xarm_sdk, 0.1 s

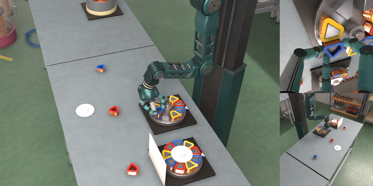R 310 -42 64, -9 31 -95, -44 84 32, 36, tips 0 -14 152, 43 25 154, -12 7 152. Base. Camera 1229 840 1296, -51 -55 -66, -74 68 0
arm.set_servo_cartesian([309.7, -42.0, 63.6, 161.6, 3.3, -153.4])
arm.set_gripper_position(204)
arm.move_thumb(0.0, -13.8, 152.1)
arm.move_index(43.3, 25.0, 153.6)
arm.move_middle(-12.5, 7.2, 151.9)
base.move(0.0, 0.0, 0.0)

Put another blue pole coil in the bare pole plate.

arm.set_servo_cartesian([310.2, -41.6, 54.3, 161.6, 3.3, -153.5])
arm.set_gripper_position(120)
arm.move_thumb(0.0, -9.9, 150.5)
arm.move_index(26.7, 15.5, 151.2)
arm.move_middle(-9.9, 5.5, 150.6)
base.move(0.1, 0.0, 0.0)
